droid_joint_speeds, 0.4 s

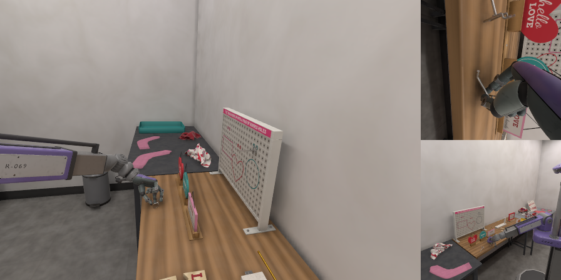R joints -32 69 113 -56 -63 32, 631 173 21, 0 -71 -71, 99 10 -10, 13, tips 22 44 120, 22 61 122, 4 83 123, -8 25 75, -17 29 66. Torso joints 694. Base. Camera 344 -616 567, 57 77 -29, 81 -58 6

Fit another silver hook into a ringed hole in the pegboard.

[0.00, 0.00, 0.000, 0.00, 0.00, 0.00, 1.00, 0.002, 0.012, -0.003, -0.003, -0.007, -0.002, 0.000, 0.000, 0.000, 0.000, 0.000, 0.000, 0.000, 0.000, 0.000, 0.000, 0.000, 0.000, 0.000]
